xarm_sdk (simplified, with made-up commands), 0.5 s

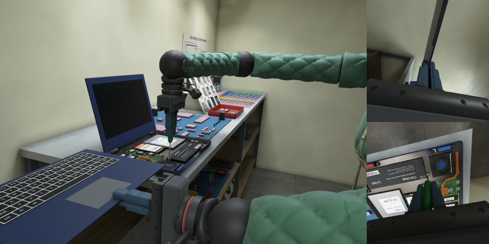R 734 224 106, 0 0 -100, -2 100 0, 17. L 653 613 88, 100 0 0, 0 0 100, 3. Base. Camera 392 999 343, 35 -91 -23, -93 -37 6
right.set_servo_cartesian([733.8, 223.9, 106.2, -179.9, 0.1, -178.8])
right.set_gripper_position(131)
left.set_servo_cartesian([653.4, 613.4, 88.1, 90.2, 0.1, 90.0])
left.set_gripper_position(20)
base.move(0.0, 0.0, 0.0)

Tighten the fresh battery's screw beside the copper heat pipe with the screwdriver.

right.set_servo_cartesian([734.2, 225.2, 104.5, -180.0, 0.2, -241.6])
right.set_gripper_position(0)
left.set_servo_cartesian([653.7, 613.3, 88.7, 89.6, 0.1, 90.0])
left.set_gripper_position(0)
